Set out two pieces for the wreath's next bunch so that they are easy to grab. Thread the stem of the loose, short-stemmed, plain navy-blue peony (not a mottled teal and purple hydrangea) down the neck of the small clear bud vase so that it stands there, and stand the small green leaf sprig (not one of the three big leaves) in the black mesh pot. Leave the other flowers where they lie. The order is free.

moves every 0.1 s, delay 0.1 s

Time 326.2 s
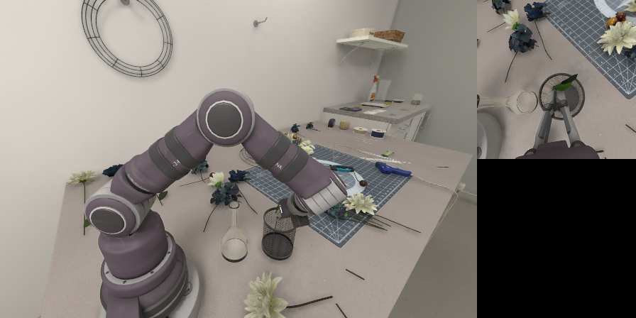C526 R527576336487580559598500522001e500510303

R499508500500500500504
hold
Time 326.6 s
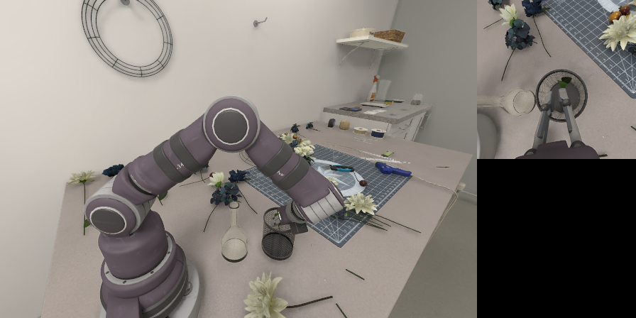C526 R526580336487580559597500522010e501511303

hold
R501495497
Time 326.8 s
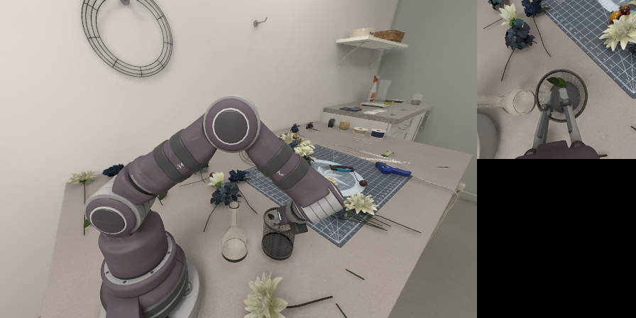C526 R526580336487580558597500522010e501511303

R502489494
R502479491
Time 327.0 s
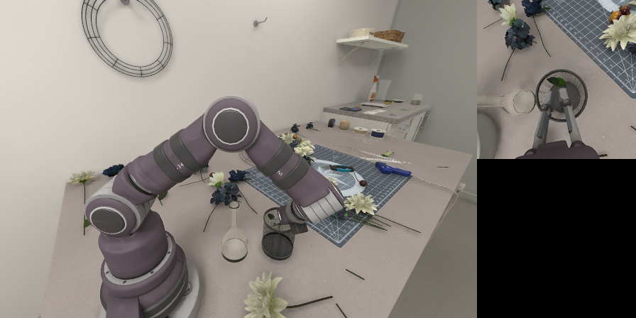C526 R527579335487580558598500522010e501511303

R502471491499500500500
R500464499496499499500
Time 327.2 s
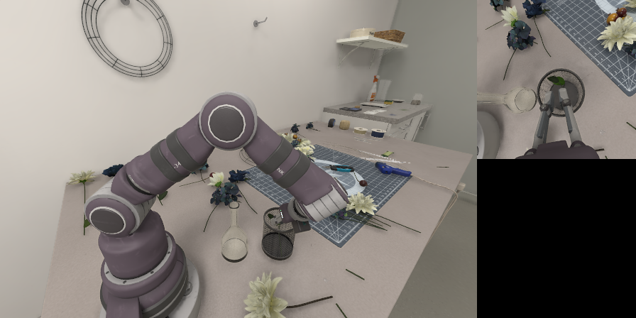C526 R527576334487580558598500522010e500510302

R496464512493498498511
R489476531488496496500
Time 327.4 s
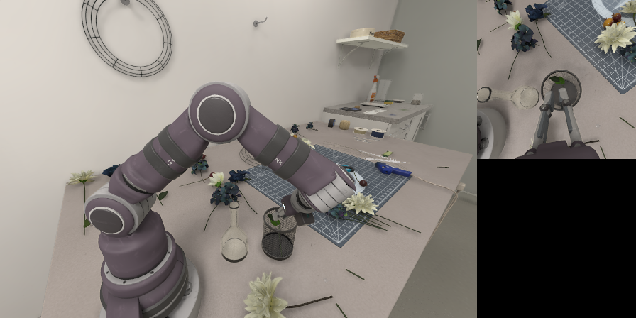C526 R527570333487581557597500522010e497507301

R485492547485495495500
R482508555483494494500
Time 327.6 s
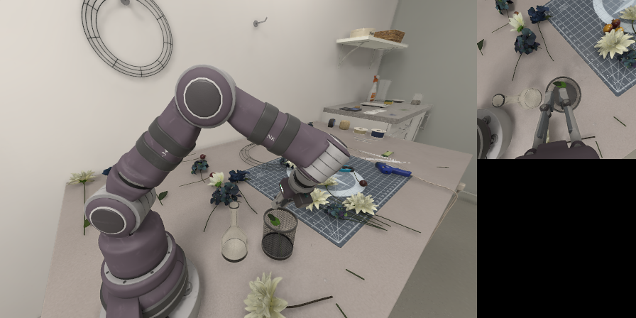C526 R526564337488585551597499524010e494504305

R482518556483495494500
R483526554483495494500
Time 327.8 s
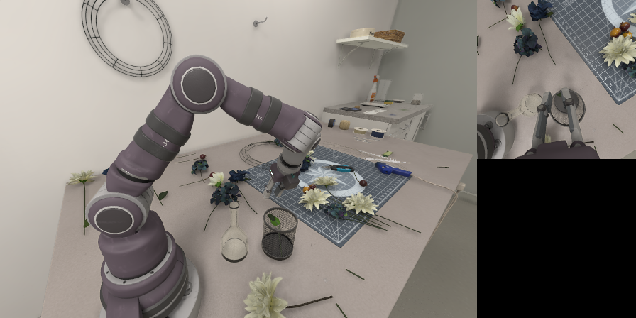C526 R523565347489590542596499528021e491502311

R484531552483495494500
R484536549483494494500
